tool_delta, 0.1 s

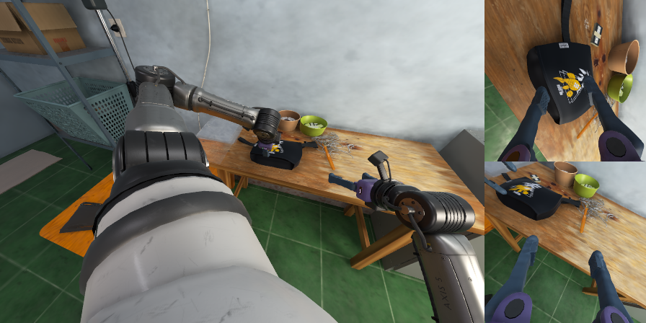R 323 370 318, -1 56 83, 100 0 1, 88. L 107 411 532, 17 81 57, 24 -59 77, 60. Camera 503, 0 69 73, 100 0 0

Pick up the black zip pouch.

R500500500 L503493508500502498500
